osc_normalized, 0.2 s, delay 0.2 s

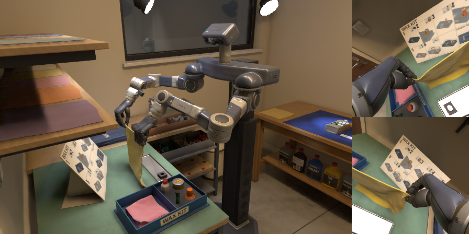R 539 -230 1064, 0 14 -99, 100 0 0, 0, tips 16 39 125, 23 50 125, 6 49 126, -10 43 56, -22 42 51. L 542 9 1057, -1 -8 -100, -100 7 0, 0, tips 13 -40 125, 25 -47 125, 7 -50 125, -10 -43 56, -22 -42 51. Base. Camera 955 988 1576, -49 -80 -35, -85 53 -3

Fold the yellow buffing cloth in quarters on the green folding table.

[0.067, -0.005, -0.073, 0.000, 0.000, 0.000, 1.00, 0.000, 0.000, 0.000, 0.000, 0.000, 0.000, 0.000, 0.000, 0.000, 0.000, 0.000, 0.000, 0.000, 0.000, 0.000, 0.075, -0.008, -0.073, 0.000, 0.000, 0.000, 1.00, 0.000, 0.000, 0.000, 0.000, 0.000, 0.000, 0.000, 0.000, 0.000, 0.000, 0.000, 0.000, 0.000, 0.000, 0.000, 0.000, 0.000, 0.000]
